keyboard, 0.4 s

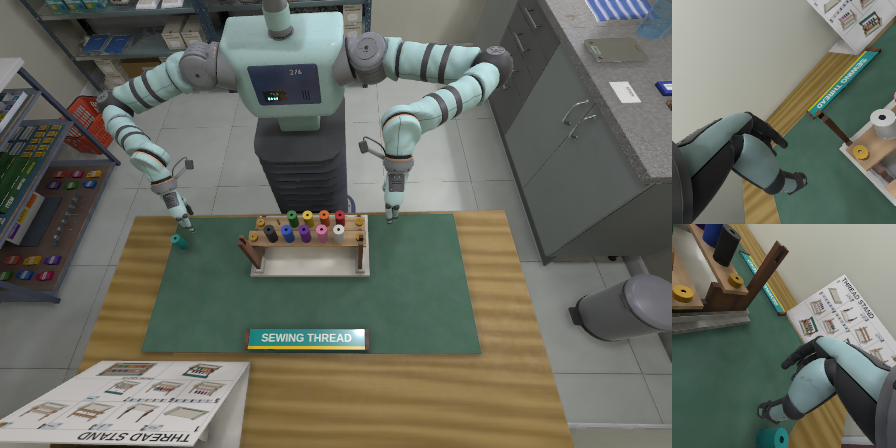R -468 767 437, 1 100 0, 33 0 -94, 35, tips 12 6 104, 13 71 105, 5 36 63. L 96 646 382, -1 100 0, 1 0 100, 25, tips 12 -13 104, 12 -65 105, 5 -36 62. Base. Camera 913, -5 88 48, 100 5 0

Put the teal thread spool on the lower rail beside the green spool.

R> a72 f28 s11 e4 x1 L> x1
